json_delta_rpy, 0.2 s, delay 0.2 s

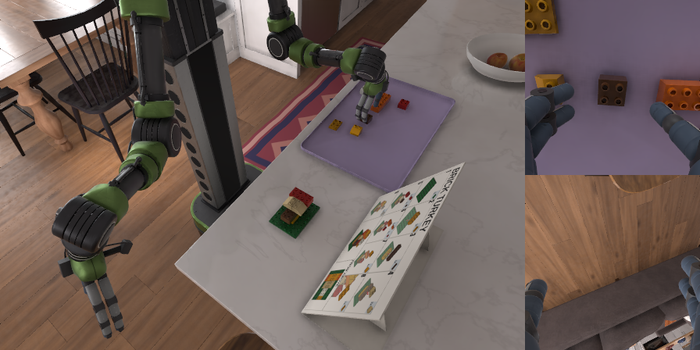R 387 -744 183, 27 -40 -88, 94 -6 32, 126, tips 0 -75 146, 12 74 147, -12 74 147. L 494 240 53, 0 0 -100, 6 100 0, 74, tips 0 46 145, 12 -45 147, -12 -45 147. Base. Camera 827 -681 872, -43 45 -78, 78 63 -7

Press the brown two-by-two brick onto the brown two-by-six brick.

{"left": {"position": {"x": -0.2, "y": 0.0, "z": -3.5}, "grip": 0.54, "thumb": {"thumb_x": 0.0, "thumb_y": -4.8, "thumb_z": 1.1}, "index": {"index_x": 0.0, "index_y": 4.2, "index_z": 0.0}, "middle": {"middle_x": 0.0, "middle_y": 4.2, "middle_z": 0.0}}}
